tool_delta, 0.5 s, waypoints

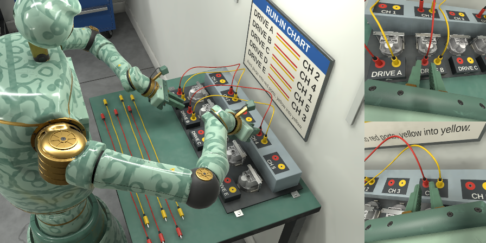R 236 928 886, 64 62 45, 58 -1 -82, 18. L -3 975 1056, 79 61 8, 9 2 -100, 18. Base. Camera 1052, 0 71 70, 100 0 0

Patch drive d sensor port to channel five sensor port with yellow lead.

R530505382506465463500 L499488428495465537500
